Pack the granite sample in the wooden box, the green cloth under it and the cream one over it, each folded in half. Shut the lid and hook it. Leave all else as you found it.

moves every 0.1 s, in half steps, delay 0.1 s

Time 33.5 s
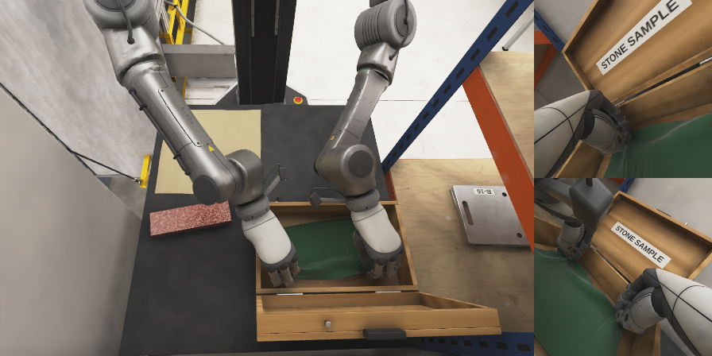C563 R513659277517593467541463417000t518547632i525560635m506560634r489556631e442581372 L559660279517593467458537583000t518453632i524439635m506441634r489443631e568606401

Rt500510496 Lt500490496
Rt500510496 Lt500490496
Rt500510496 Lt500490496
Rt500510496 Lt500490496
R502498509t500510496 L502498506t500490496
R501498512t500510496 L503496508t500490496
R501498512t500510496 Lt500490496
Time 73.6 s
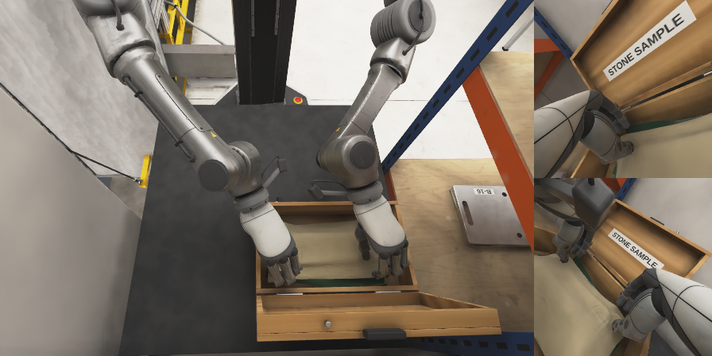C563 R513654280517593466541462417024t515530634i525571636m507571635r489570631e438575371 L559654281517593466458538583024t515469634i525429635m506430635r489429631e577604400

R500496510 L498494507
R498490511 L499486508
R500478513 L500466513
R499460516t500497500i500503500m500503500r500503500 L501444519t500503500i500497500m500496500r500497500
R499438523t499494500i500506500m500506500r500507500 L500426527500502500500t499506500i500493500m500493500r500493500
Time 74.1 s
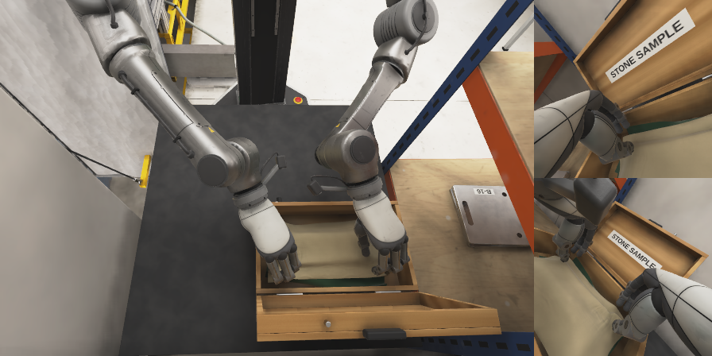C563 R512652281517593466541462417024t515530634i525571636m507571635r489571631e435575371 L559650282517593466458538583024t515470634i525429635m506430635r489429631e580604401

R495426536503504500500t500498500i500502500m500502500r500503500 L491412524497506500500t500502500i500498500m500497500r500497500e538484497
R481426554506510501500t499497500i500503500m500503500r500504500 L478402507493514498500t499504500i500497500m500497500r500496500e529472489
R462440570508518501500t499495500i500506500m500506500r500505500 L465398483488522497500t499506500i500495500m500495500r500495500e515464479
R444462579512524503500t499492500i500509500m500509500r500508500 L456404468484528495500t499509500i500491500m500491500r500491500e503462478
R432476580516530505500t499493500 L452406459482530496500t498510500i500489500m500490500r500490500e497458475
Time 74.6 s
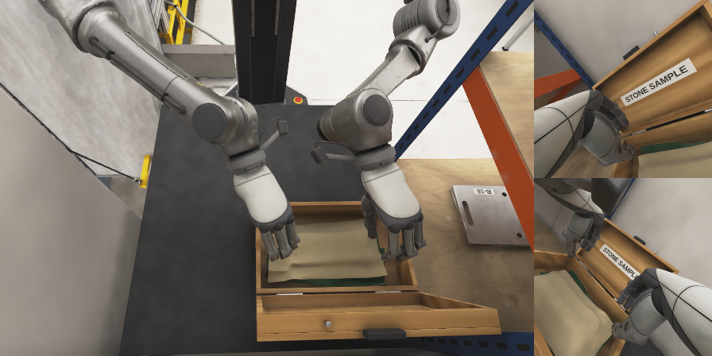C563 R508635291515593467535464413036t514525634i525577636m507577635r489578631e421566373 L555629284515591460467542584037t514476634i525423635m506423635r489422631e589600400

R431482581519532506500 L452410456480530497500t498511500i500489500m500489500r500489500e494456475
R432484580518532504500 L455412459480530497500
R434484576516532505500 L456414461482530496500
R446486565514528505500 L465424466483524498500
R462490546511518504500 L475446476486518498500
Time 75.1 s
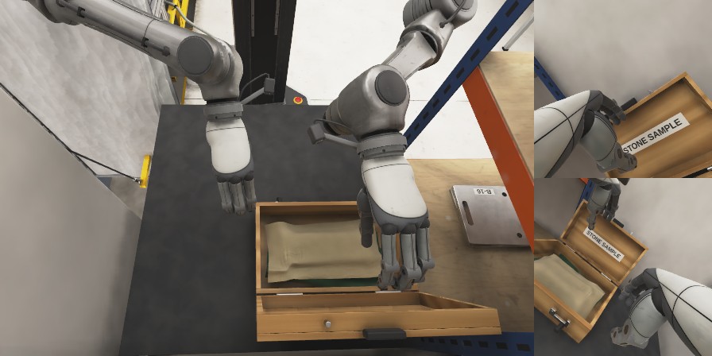C563 R491631311504597478511477403049t513518634i525584636m507584635r489584631e407561378 L542606272506583444491556582065t512489634i525409635m506409635r489408631e588589394

R479496528508510504500 L488470487492512499500
R492498513 L496486495
R499498506
L502498503
hold
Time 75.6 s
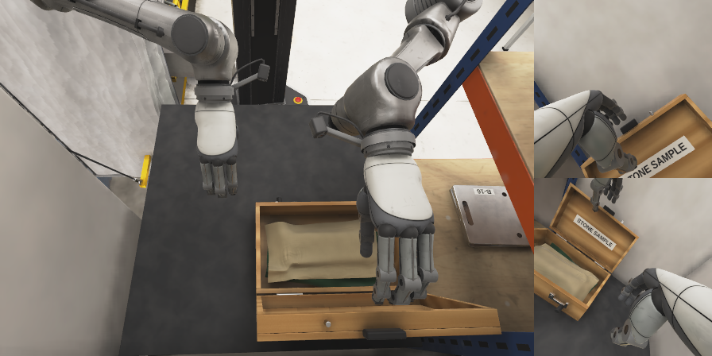C563 R485629318500598483503483402049t513518634i525584636m507584635r489584631e404559379 L538598268501579439499561579065t512490634i525409635m506409635r489408631e587586392

hold
hold
R504498499
hold
hold
hold
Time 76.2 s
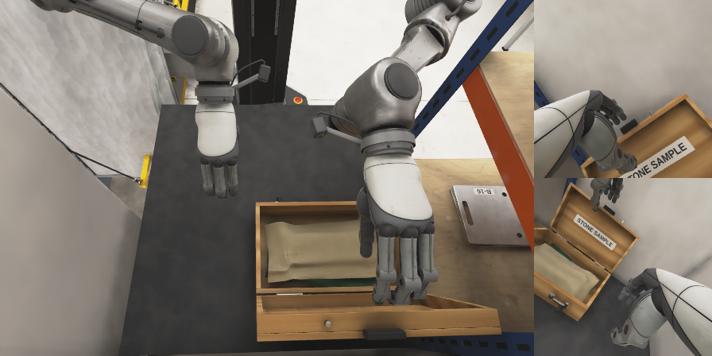C563 R485630318500599483503483402049t513518634i525584636m507584635r489584631e404559379 L538598268501579439499561579065t512490634i525409635m506409635r489408631e587586392

R501498504502506496500 L503502490
R502500506505510494500 L504506472
R502504509509518488500 L502512449498498501500
R501508512511524484500 L501518434
R501510514513528480500 L502528442
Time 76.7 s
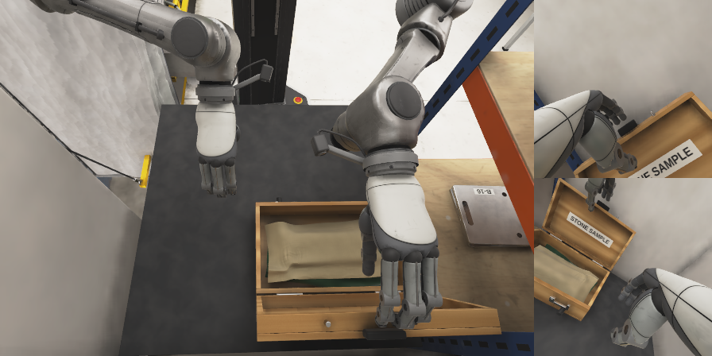C563 R485630319505599487492487401049t513518634i525584636m507584635r489584631e404560379 L538600260502579439498561579065t512490634i525409635m506409635r489408631e581584390

R501508514515530479500 L501530464t500497500i500502500m500502500r500502500
R502508516515532479500 L502522506t500496500i500501500m500501500r500503500
R505508516515532479500 L503506540t501489499i500505500m500502500r500506500e548526511
R506508518515530479500 L506488565t500498500i500502500m500503500r500502500e583534518
R505508516515530479500 L503480575t500497500i500505500m500505500r500499500e578530522
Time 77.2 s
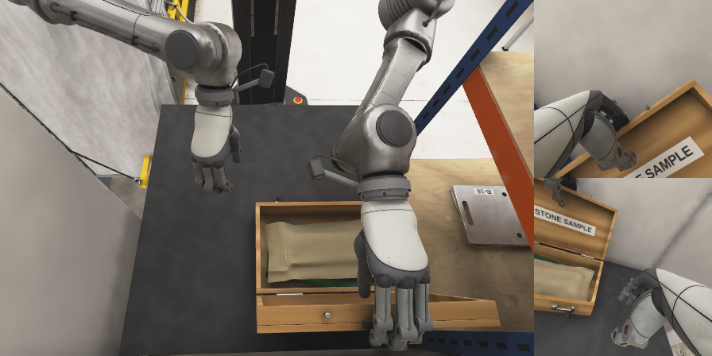C563 R486633322521598496465504406049t513518634i525584636m507584635r489584631e404565380 L538606258502579438498562578056t513483634i525412635m506410635r489412631e572583389

R499510516516532481500 L498480578i500504500m500505500
R499510516515532479500 L496488578t500493499i500504500m500501500r500501500
R500510517515530479500 L498498571497500500500t501481497i500510499m500504499
R500510517515530479500 L500504567496500501500t500501500i500501500m500501500r500505500
R502510516515530479500 L500510567493500500500m500501500e534536529
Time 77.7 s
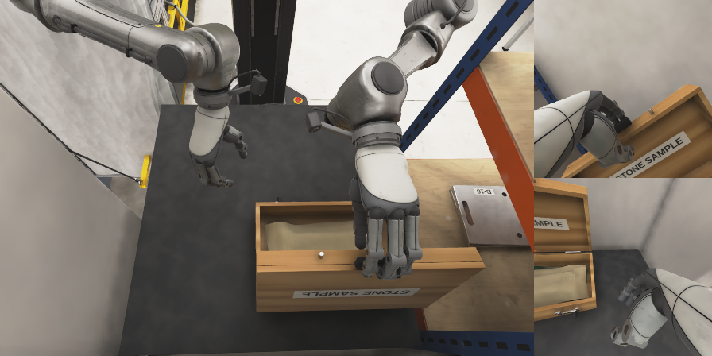C563 R487636326539592500443524421049t513518634i525584636m507584635r489584631e403570382 L538603276502577437498563577037t515471633i525420635m506416635r489412631e590592396

R502510516515530479500 L498514568493500500500
R501510519516530478500 L498520568493502500500
R501510519516532478500 L500526570494500499500
R500512517515532479500 L500536570494500499500
R502510516515530479500 L498546568494500499500e519544543
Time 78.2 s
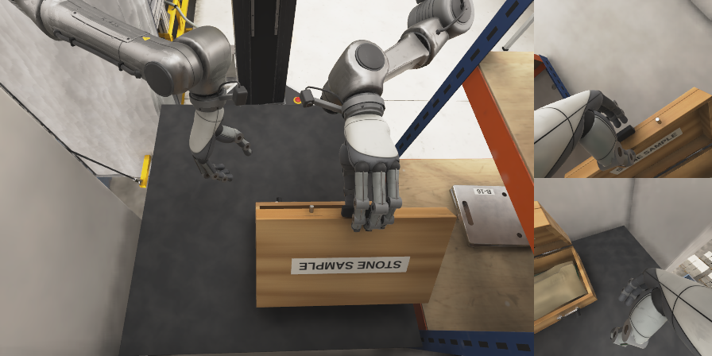C563 R488638330556583499431546444049t513518634i525584636m507584635r489584631e401576385 L537608293502573432498568573050t513482634i525417635m506416635r489415631e599603405

R503510518515530479500 L500560564496500501500e516544545
R503510518515530479500 L500572560496500501500e510548547
R501512519515530479500 L499584548e500550547
R501512519515530479500 L499584538e495542541
R503510518515530479500 L499576528e494532532
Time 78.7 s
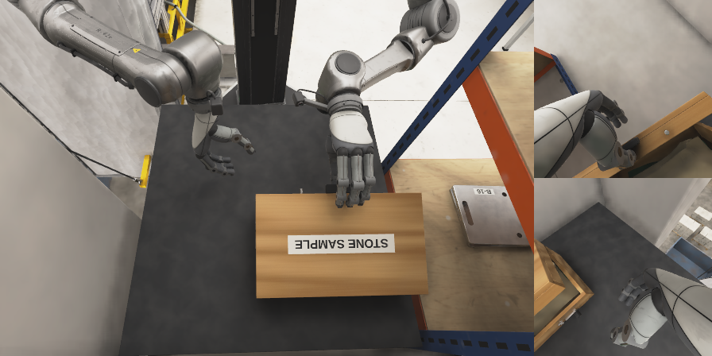C563 R488641334569572492430565470049t513518634i525584636m507584635r489584631e398582389 L537626307501571429498571571051t513483634i525417635m506416635r489415631e603615417

R503510518514528482500 L500564520e492524523
R501508514510522487500 L501544512
R503504510506514491500 L500530507
L501518504
L502510503t500498500
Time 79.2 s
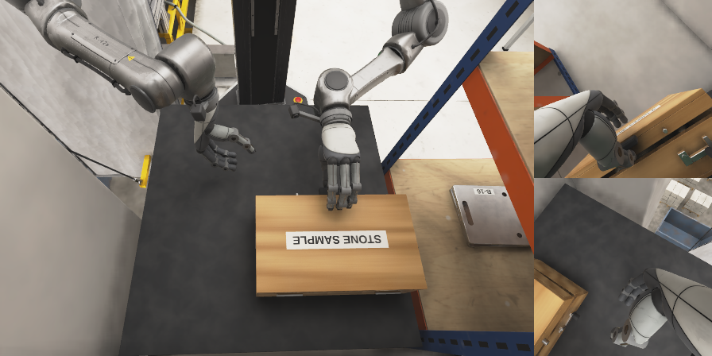C563 R489643337576564484435575490049t513518634i525584636m507584635r489584631e396587393 L537639311502571430498570571051t513483634i525417635m506416635r489415631e601622424

R501496502500500500500 L501506502
hold
L501502502
hold
L502502503
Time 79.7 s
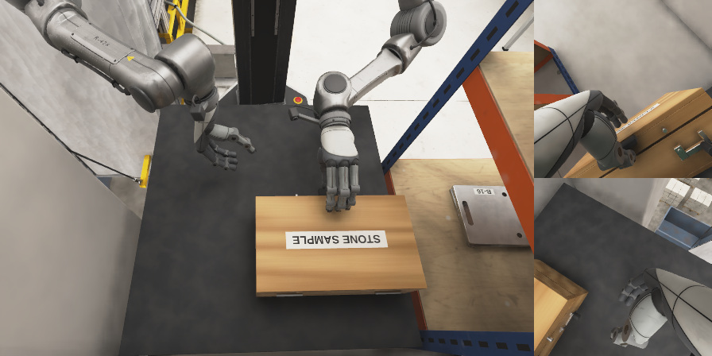C563 R489643337576563484435575491049t513518634i525584636m507584635r489584631e396588393 L537641311502571430498570571050t513482634i525417635m506416635r489415631e601622424

L501502504
L500502503
L501502502t500498500
hold
Lt500499500
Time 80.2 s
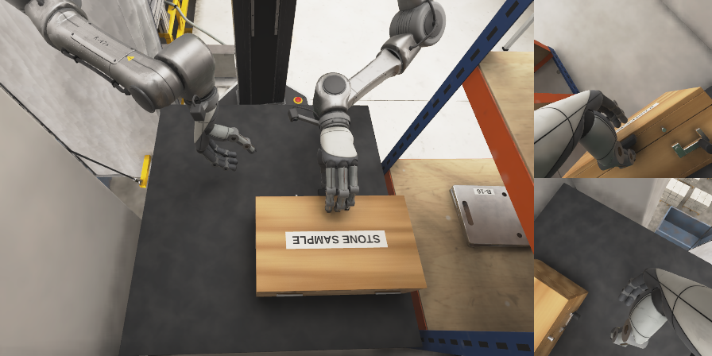C563 R489643337576563484435575490049t513518634i525584636m507584635r489584631e396588393 L537642311501571430498570571049t513481634i525417635m506416635r489415631e600623424

L501500502t500501500
hold
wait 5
L504498502
hold
hold
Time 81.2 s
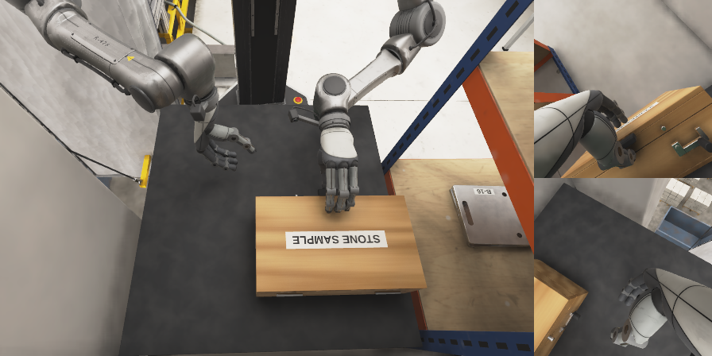C563 R489643337576563484435575490049t513518634i525584636m507584635r489584631e396588393 L537642311502571430498570571049t513482634i525417635m506416635r489415631e600623425

hold
L499490508
L499478518
L502462536e520496507
R504500502 L508448551502500499500e533492511
R513504498 L522448563509500498500e546490518
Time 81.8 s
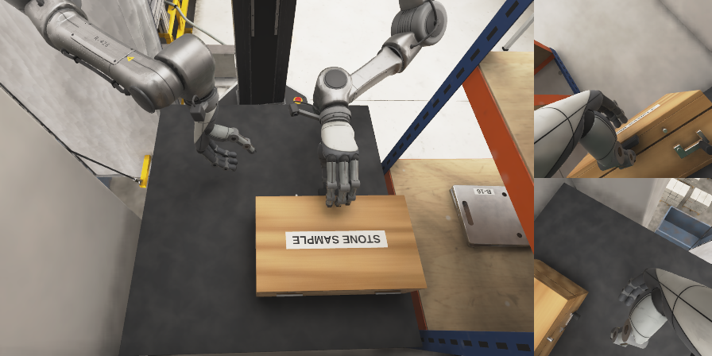C563 R489643337576563484435575490049t513518634i525584636m507584635r489584631e396588393 L537639314501571430498570571050t513483634i525417635m506416635r489415631e602623426

R527510493 L539454573517500500500e556486526
R548520481 L552462576521500502500e564480530
R570528473 L556468576523500501500e566476528
R582534469500498500500 L554472569522500499500e561474525
R579532469 L549474563519500499500e554474522
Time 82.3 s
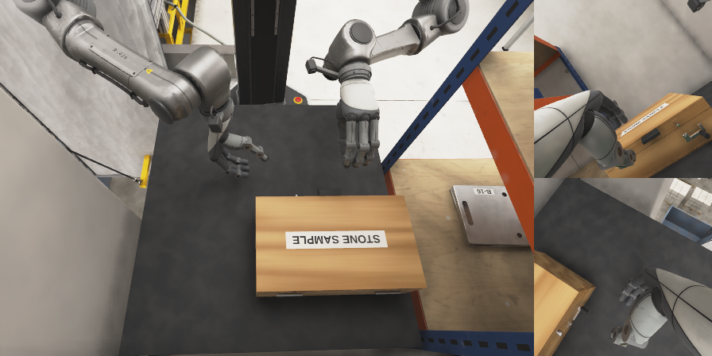C563 R498647333576563485435575490049t513518634i525584636m507584635r489584631e405591389 L546628332501580440498560580050t513482634i525417635m506416635r489415631e617619433

R561524478 L534480549514500499500
R539516486 L521486532510500500500
R516506495 L509492516
hold
R500498503
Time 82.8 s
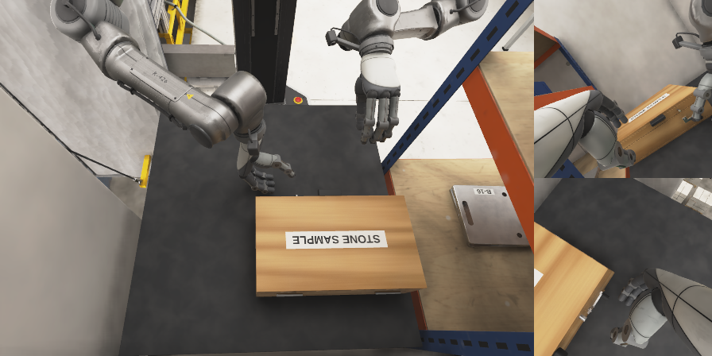C563 R512653327576563485435575490049t513518634i525584636m507584635r489584631e419595384 L554624343501586449498551586050t513482634i525417635m506416635r489415631e626615437

hold
hold
hold
R503502490
R505508476
R511514467497502500500
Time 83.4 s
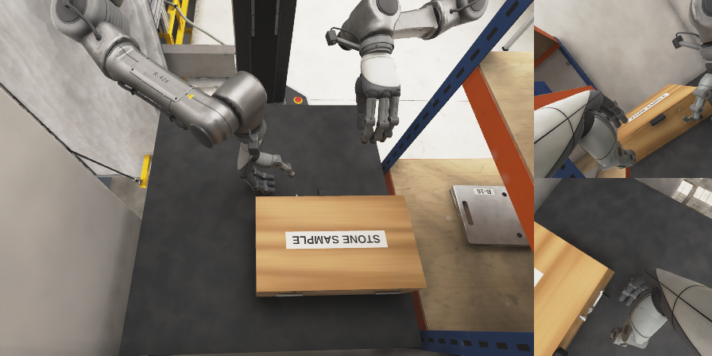C563 R512654327576563485435575490049t513518634i525584636m507584635r489584631e419595384 L554624343501586449498551586050t513482634i525417635m506416635r489415631e626615437

R514512465
R517504475
R516494488
R510484497499500506500
R503476500499500508500
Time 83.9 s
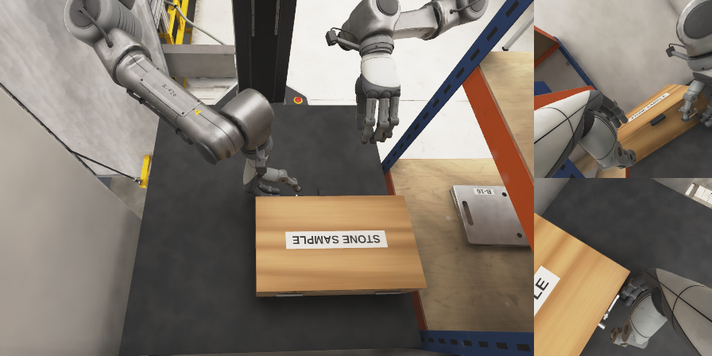C563 R516656319576563484435575490049t513518634i525584636m507584635r489584631e426595381 L554624343501586449498551586050t513482634i525417635m506416635r489415631e626615437

R501476502498500511500
R500480503500500513500
R501480502500500513500i500497500
R504480502500500513500
R506482501500500513500i500496499
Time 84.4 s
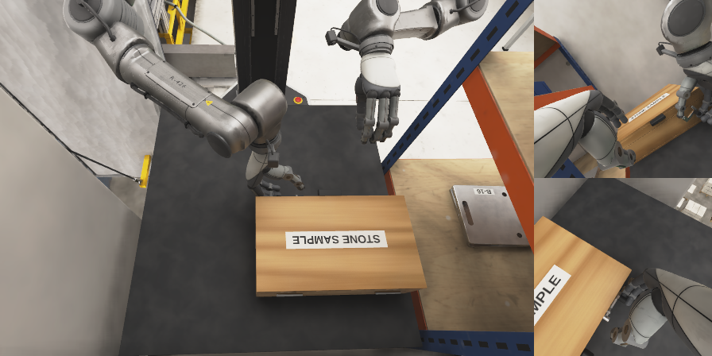C563 R516652319570570484428569489051t513518634i525586636m507584635r489584631e429590378 L554624343501586449498551586050t513482634i525417635m506416635r489415631e626615437

R507484502500500513500i500495499
R508484501500500513500
R510484503500500513500i500496500
R510484503500500513500i500496500
R512484503500500513500
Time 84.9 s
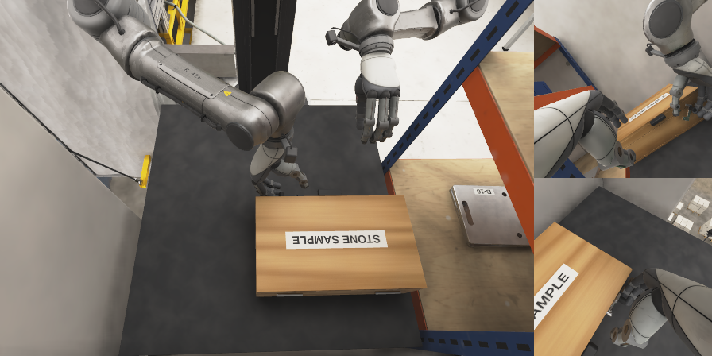C563 R517648319561577484421560489050t513518634i525585635m507584635r489584631e434585375 L554624343501586449498551586050t513482634i525417635m506416635r489415631e626615437

R518486504501500514500i500496500
R522488503500500513500i500496500
R522490503500500513500
R521490505498500511500
R514492502
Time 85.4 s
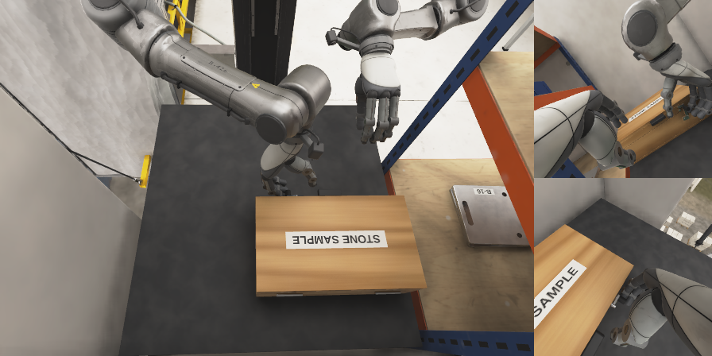C563 R521646319552584484415551489050t513518634i525584636m507584635r489584631e443581372 L554624343501586449498551586050t513482634i525417635m506416635r489415631e626615437

hold
hold
R500498513i500495499
R499496526i500494499
R499494548500498497500i499494499
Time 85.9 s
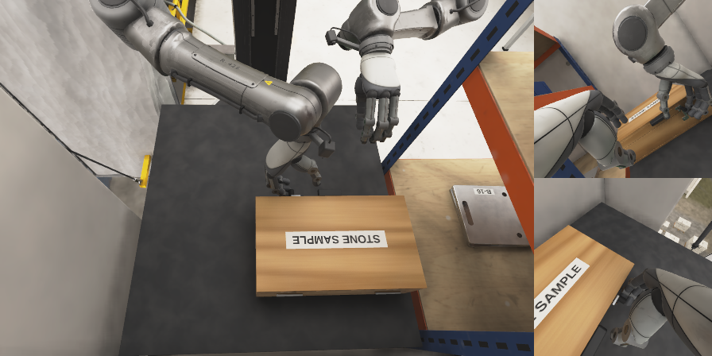C563 R523645320550585483413549489050t513518634i525585636m507584635r489584631e446580372 L554624343501586449498551586050t513482634i525417635m506416635r489415631e626615437

R498484564500498493500e467516509
R495464564501500484500i499498500
R492450553503500473500i500503501
R493446540503498470500i501504501
R492450533503498473500
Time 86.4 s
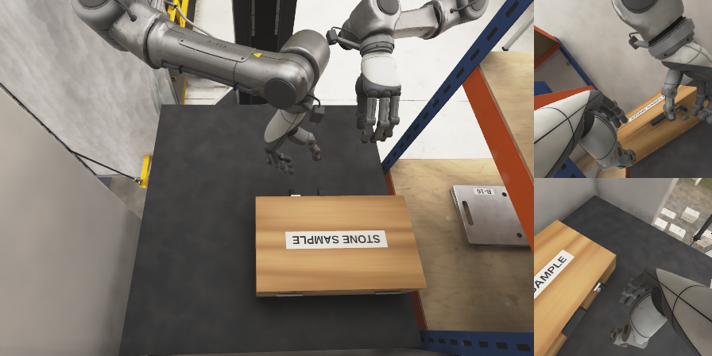C563 R523639333558579483419557489048t513518634i524581635m507584635r489584631e435582374 L555624343501586449498551586050t513482634i525417635m506416635r489415631e626614437

R495462524503498480500
R498476517502500486500
hold
R501496504
hold
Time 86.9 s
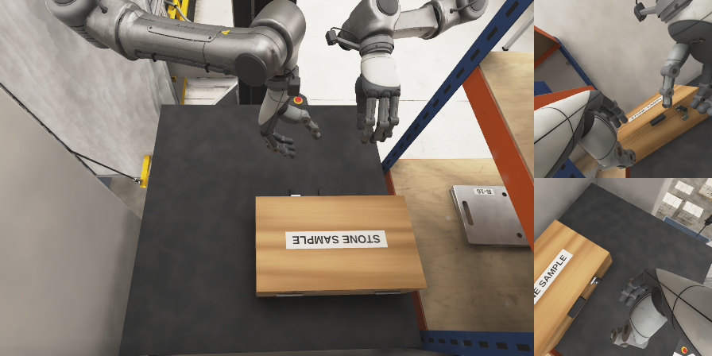C563 R522630338570569484429569489050t513518634i525583636m507584635r489584631e426583376 L554624343501586449498551586050t513482634i525417635m506416635r489415631e626614437

hold
hold
hold
R497498502
hold
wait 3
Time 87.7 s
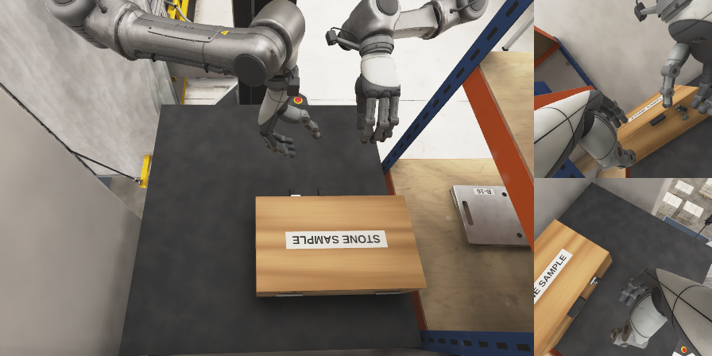C563 R522630338570569485429570490050t513518634i525583636m507584635r489584631e426583376 L554624343501586449498551586050t513482634i525417635m506416635r489415631e626614437

hold
hold
hold
hold
hold
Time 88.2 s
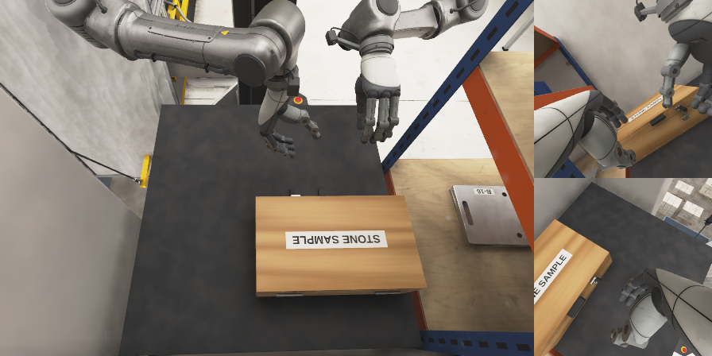C563 R522630338570570485429570490050t513518634i525583636m507584635r489584631e426583376 L554624343501586449498551586050t513482634i525417635m506416635r489415631e626614437

done
